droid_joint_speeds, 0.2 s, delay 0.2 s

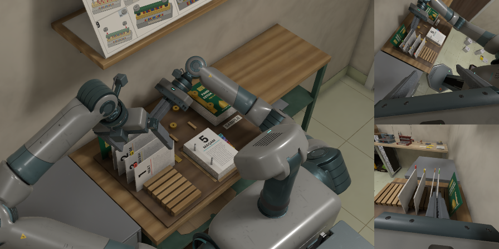R joints 49 30 -32 79 -78 86 -61, 670 -118 123, -7 86 -51, 100 6 -5, 2. L joints 108 42 -65 121 126 -86 41, 416 86 418, -4 -45 -89, -74 -59 33, 128. Torso joints 732. Base. Camera -319 632 1512, 49 -46 -74, -65 -76 5

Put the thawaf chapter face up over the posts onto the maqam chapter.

[0.05, -0.05, 0.35, -0.06, 0.43, -0.01, 0.12, 1.00, 0.00, 0.00, 0.00, 0.00, 0.00, 0.00, 0.00, 0.00, -0.001, 0.000, 0.000, 0.00]
